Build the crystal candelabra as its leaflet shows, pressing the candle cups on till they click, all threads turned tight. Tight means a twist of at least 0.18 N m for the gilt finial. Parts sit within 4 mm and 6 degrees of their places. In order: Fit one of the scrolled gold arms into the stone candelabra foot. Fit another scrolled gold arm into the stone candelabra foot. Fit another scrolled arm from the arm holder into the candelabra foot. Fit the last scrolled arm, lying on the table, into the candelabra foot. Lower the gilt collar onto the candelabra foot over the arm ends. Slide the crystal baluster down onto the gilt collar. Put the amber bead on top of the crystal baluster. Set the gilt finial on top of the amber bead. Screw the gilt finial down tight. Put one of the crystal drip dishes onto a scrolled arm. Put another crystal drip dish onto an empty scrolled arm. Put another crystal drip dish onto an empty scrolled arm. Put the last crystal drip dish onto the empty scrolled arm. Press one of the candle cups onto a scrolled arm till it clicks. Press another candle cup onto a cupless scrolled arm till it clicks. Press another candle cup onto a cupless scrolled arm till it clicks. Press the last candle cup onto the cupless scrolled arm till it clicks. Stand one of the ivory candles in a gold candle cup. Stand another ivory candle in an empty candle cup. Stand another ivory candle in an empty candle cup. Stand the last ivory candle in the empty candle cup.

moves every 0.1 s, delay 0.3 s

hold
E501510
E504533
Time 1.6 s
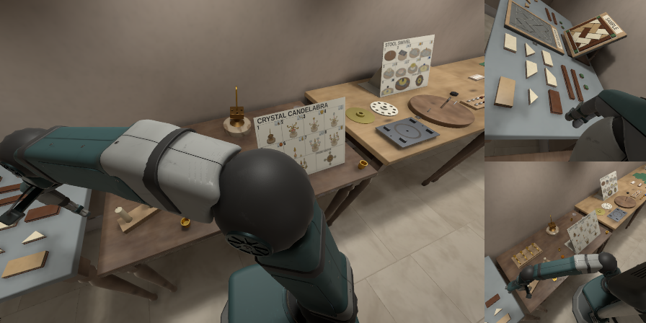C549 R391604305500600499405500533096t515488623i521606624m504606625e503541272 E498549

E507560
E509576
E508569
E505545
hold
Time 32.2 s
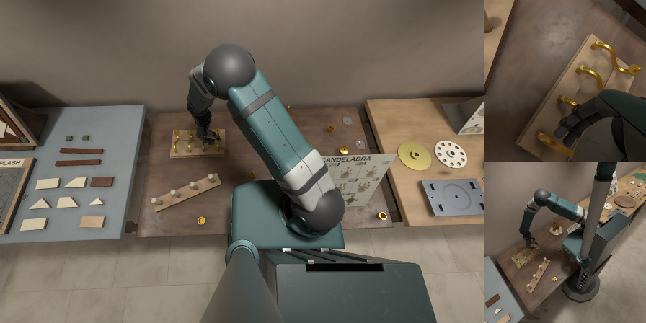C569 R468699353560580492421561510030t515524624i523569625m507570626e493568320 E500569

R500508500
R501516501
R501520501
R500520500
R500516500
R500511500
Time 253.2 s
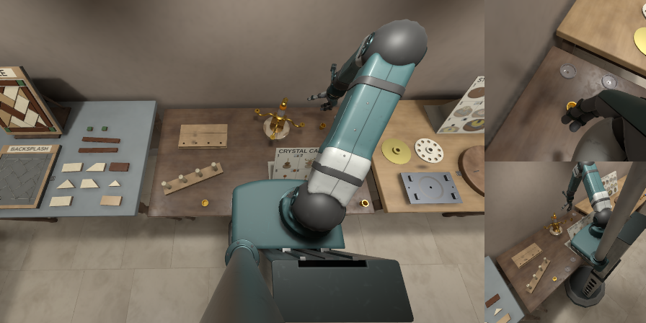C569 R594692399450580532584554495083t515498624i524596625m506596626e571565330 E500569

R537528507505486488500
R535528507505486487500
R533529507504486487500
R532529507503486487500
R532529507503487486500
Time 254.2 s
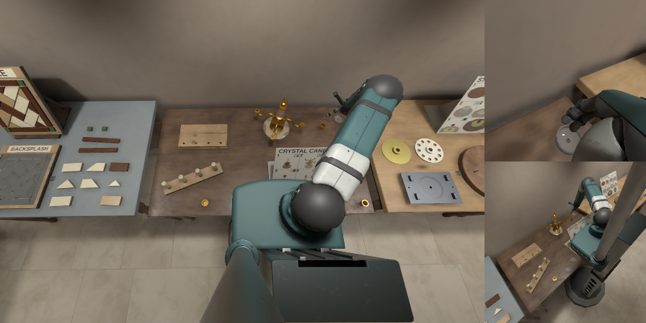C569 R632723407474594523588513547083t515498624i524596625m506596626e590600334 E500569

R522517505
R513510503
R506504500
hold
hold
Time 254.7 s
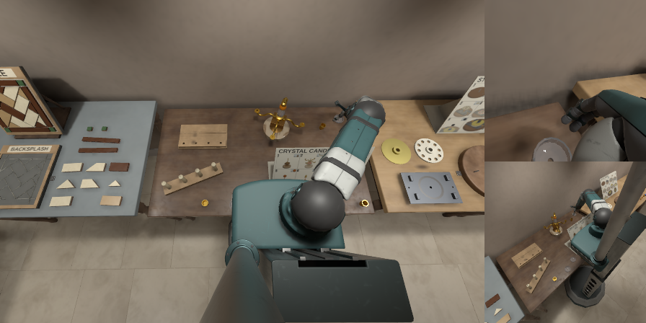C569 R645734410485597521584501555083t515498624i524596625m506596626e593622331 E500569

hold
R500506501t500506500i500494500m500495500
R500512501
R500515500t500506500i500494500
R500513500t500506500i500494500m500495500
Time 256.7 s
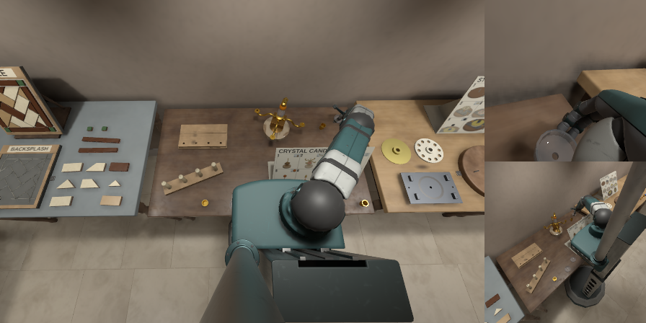C569 R647742411486597522584500554052t515512624i524579625m506579626e592633329 E500569

R500488500
R500493500t501514499m500493499
R499498500
hold
hold
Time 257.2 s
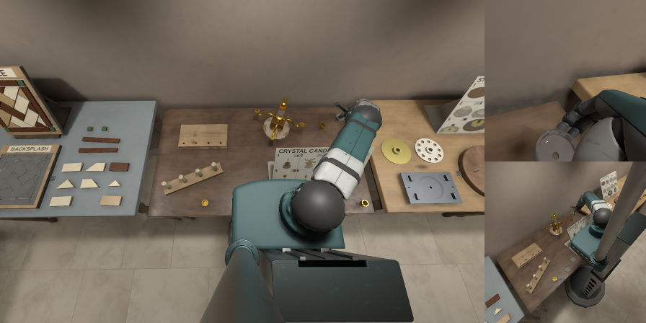C569 R647736411486597522584500554050t515513624i524578625m506579625e593626330 E500569

R493495501500498500500
R484490501500497500500
R473484502500496500500
R464480503500495500500
R457476505500494501500
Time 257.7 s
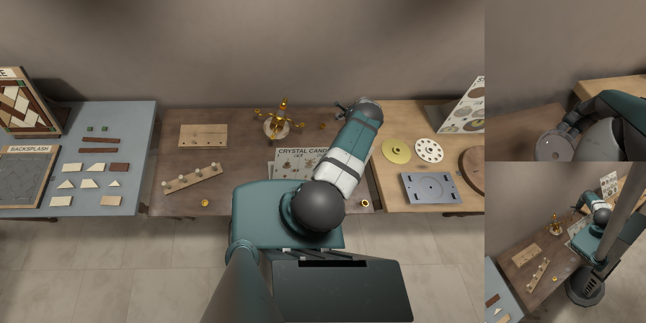C569 R645735411486597522583500556050t515513625i524578625m506578625e593624331 E500569

R453475506500494501500
R452476506500493501500
R451477506500493501500
R450477507499493501500
R450476507499493501500
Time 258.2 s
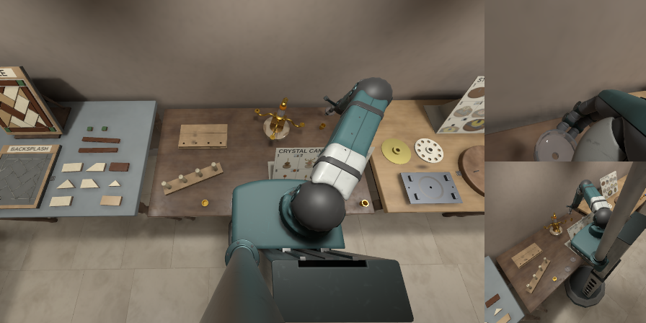C569 R627724413484596521578500562050t515513625i524578625m506578625e587604336 E500569

R450475507500493501500
R451475507500492501500
R451475507499492501500
R451476508499492501500
R450480509500492501500
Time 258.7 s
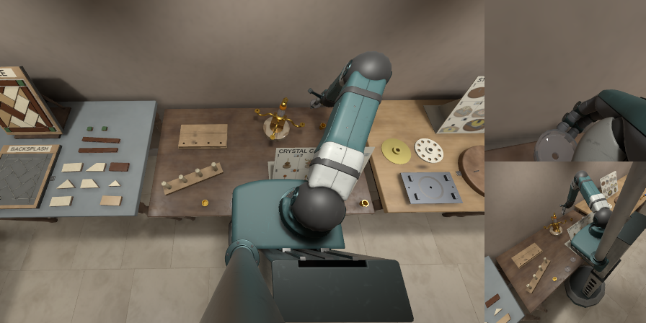C569 R599710416480596518568501573050t515513625i524578625m506578625e575588339 E500569

R449485510500492501500
R452495511500492501500
R458504511500493501500
R470510509500495501500
R482510506500497500500
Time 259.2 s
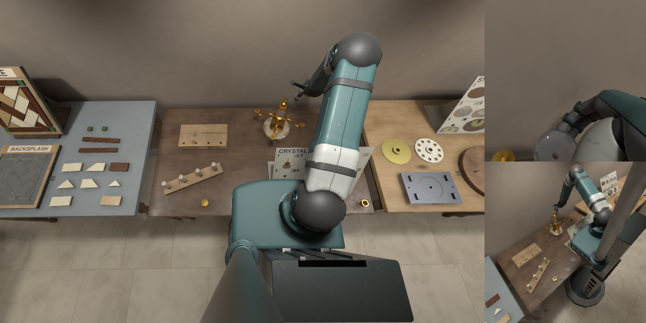C569 R573700421476596514557502582050t515513625i524578625m506578625e562577340 E500569

R491507502
hold
R499499501500500500500
R500499500
hold
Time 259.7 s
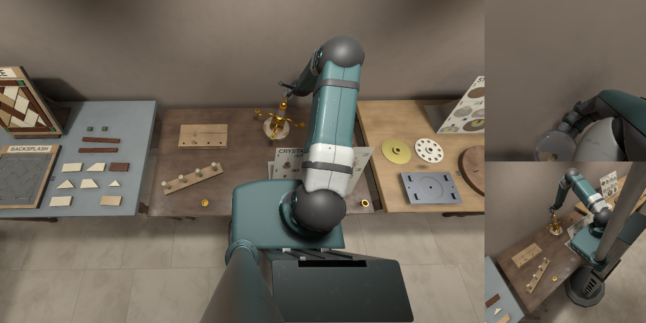C569 R562704424475596512551502586050t515513625i524578625m506578625e555580343 E500569

hold
R500502502498499500500
R500505503497499500500
R500505502
R500504500499500500500
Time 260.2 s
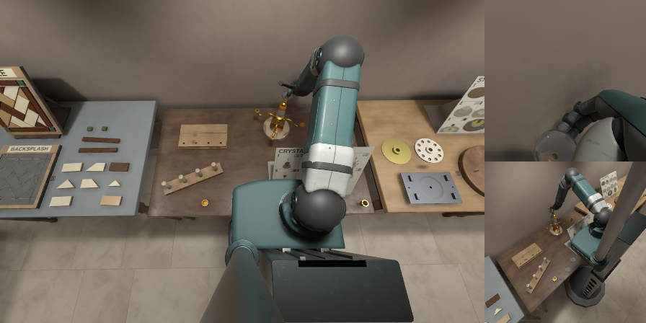C569 R562704424475596512551502586050t515513625i524578625m506578625e555580343 E500569

R500503500
R501503500
R501502500
hold
hold
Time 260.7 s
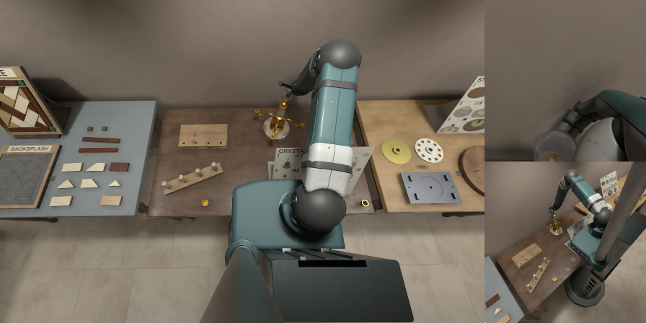C569 R562706425475596509550505586050t515513625i524578625m506578625e555583344 E500569

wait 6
R500503500
R500506500499501501500
R501508500
R501508500499501501500
R501504500499501501500
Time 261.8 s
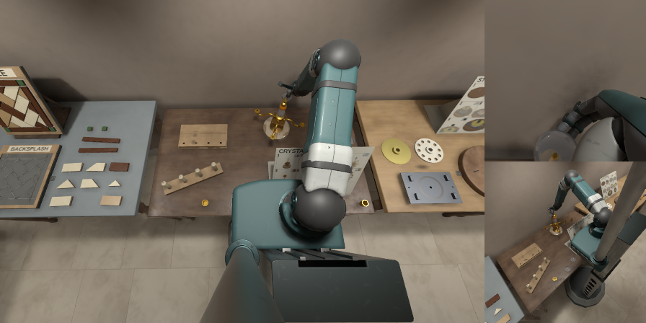C569 R562707424475596509550505586050t515513625i524578625m506578625e555583344 E500569

R500501500
hold
hold
Rt502511499i499495500m500496499
Rt500504500i500498500m500498500
Rt500499500i500501500m500501500
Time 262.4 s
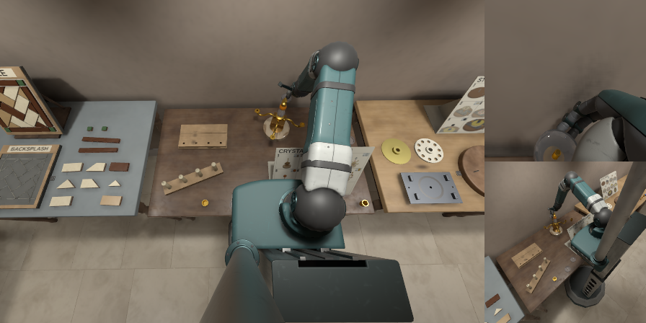C569 R562710424474596508552507585050t515513625i524578625m506578625e556585344 E500569

Rt499497500i500503500m500503500
Rt500495500i500505500m500505500
Rt500484500i500518500m500518500
Rt500487500i500515500m500515500
Rt500492499
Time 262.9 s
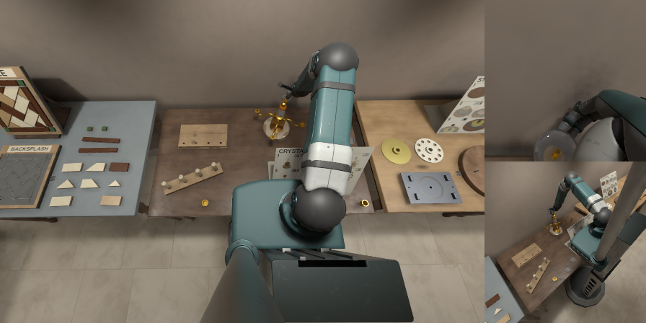C569 R562710424474596508552507585055t515510625i524580625m507580625e556585344 E500569

hold
hold
R501498500
R501492500
R503487498500501500500
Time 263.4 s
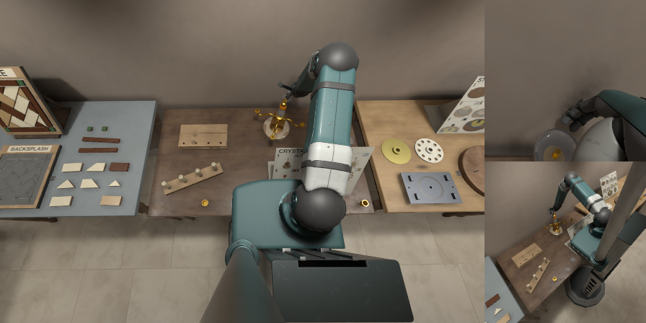C569 R562710424474596508552507585083t515498624i524596626m507596625e556586344 E500569

R511488494500502500500
R521493489500504500500
R532498483500506500500
R540501479500508500500
R545503476500507499500
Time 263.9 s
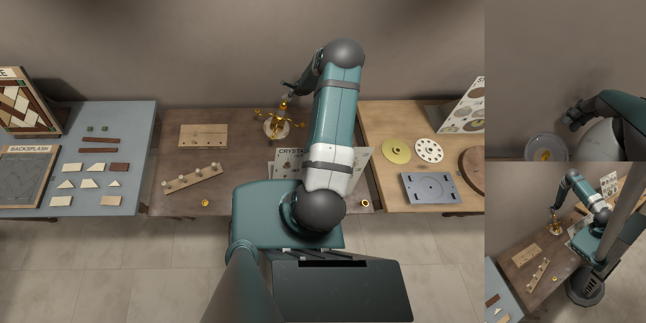C569 R565705423474596508553507584083t515498624i524596626m507596625e557582343 E500569

R546507474499505497500
R546512474498501494500
R545516475496497492500
R544518477496494490500
R545519477496493490500
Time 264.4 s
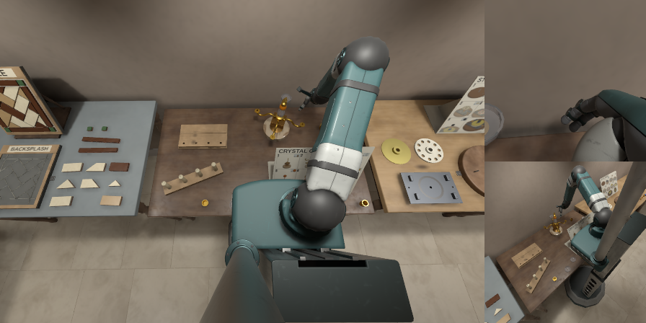C569 R587707411478597511563506578083t515498624i524596626m507596625e567579339 E500569

R545520477495494490500
R545520478495494490500
R544520478495493491500
R545520478494493491500
R545520478494494491500
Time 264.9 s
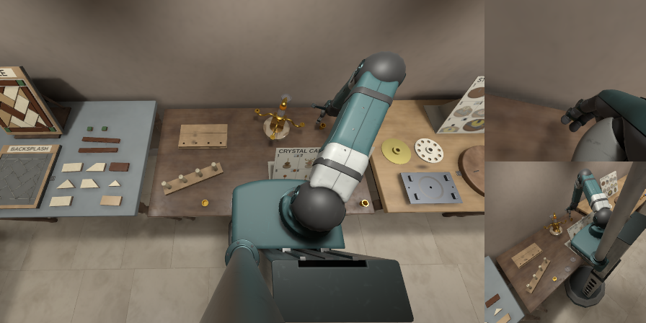C569 R608716399493600502556502583083t515498624i524596626m507596625e580585336 E500569

R545519478494494491500
R545517477494493491500
R545516477494494491500
R542514478495496493500
R538512480496498495500
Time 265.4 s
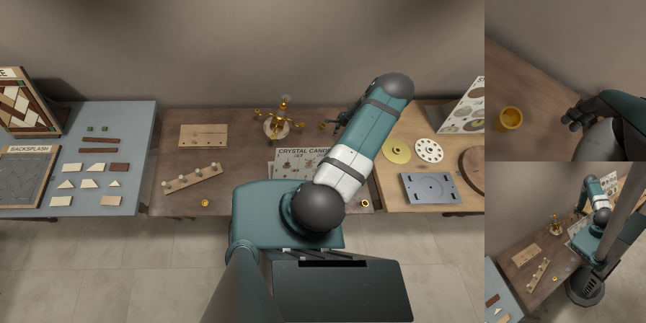C569 R632727387509599491546504589083t515498624i524596626m507596625e592596331 E500569

R528509485497500497500
R518508490499501499500
R509504495
R503501498500501500500
hold
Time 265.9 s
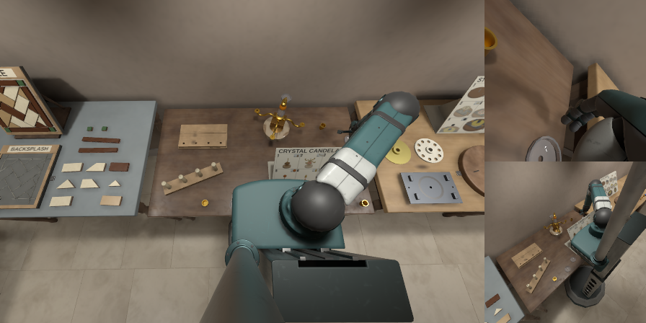C569 R653734376521596483541507591083t515498624i524596626m507596625e601605325 E500569

R500500500
R500501500501501500500t500507500i500495500m500495500
R500506499503506502500
R501511498505510504500
R501513499505510504500t500506500i500496500m500495500
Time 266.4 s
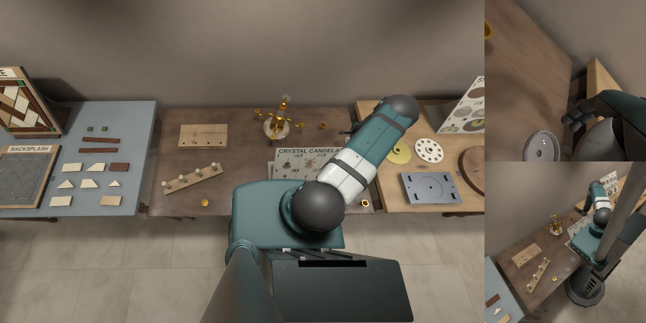C569 R655735375521596483542507591083t515498624i524596626m507596625e602607324 E500569

R500513499503507503500t500506500i500495500m500495500
R499509499t500506500m500495500
R499506500t500505500i500495500m500495500
Rt500505500i500495500m500495500
R500501500500500500500t500504500i500495500m500495500
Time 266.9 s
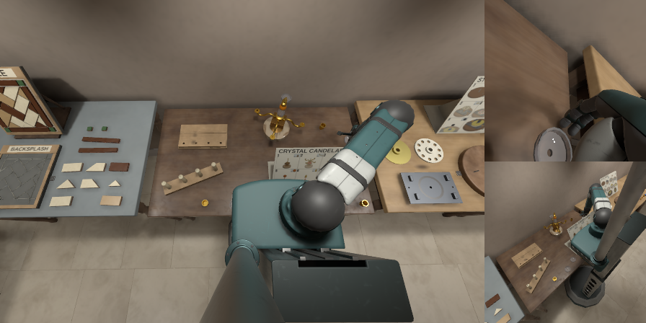C569 R655741374513598487553504584065t516508624i524588625m506588625e603612323 E500569

Rt500504500i500495500m500495500
Rt500504500i500495500m500495500
Rt500499500i500499500m500495500
Rt500504500i499499500m500498499
Rt500510500i499497500m500497499
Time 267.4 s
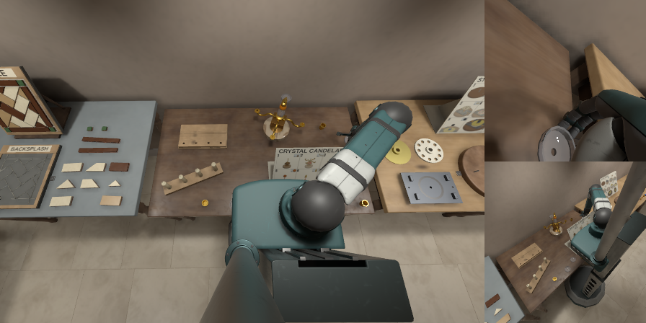C569 R655742375513598488553504584053t516513624i524581626m506581626e603613323 E500569

Rt501515498i499494499m500496498
R500498500m500495499
R500496500t500514498i500492499m500493499
R500492500m500492499
R500488500
R500487500
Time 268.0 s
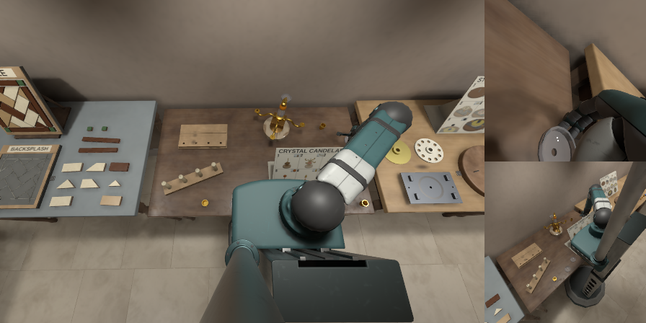C569 R655742374513598487553504584050t516515624i524580625m506580625e603613323 E500569

R500489500
R500493500
hold
hold
hold
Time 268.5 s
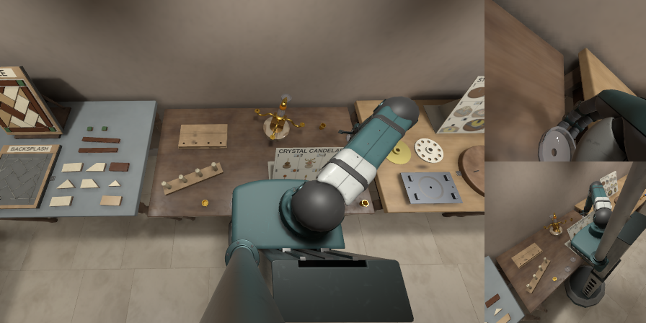C569 R655736375513598488553504584050t515515624i525580625m507580625e603607323 E500569

R492495501500499500500
R483489502500498500500
R472481503500496500500
R463476504500495500500t502513498
R457472505500493500500
